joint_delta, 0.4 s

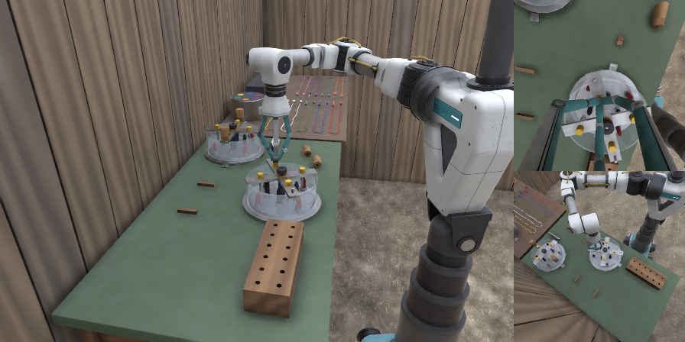R joints 102 78 -92 116 -86 95 71, 410 -328 126, 0 0 -100, -84 53 0, 0, tips 0 -4 198, 4 3 199, -4 3 199. Torso joints 305. Base. Camera 489 738 625, -2 -89 -45, -100 3 -2

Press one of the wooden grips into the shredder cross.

R508548520499534508544546t500474501i522512501m479512501
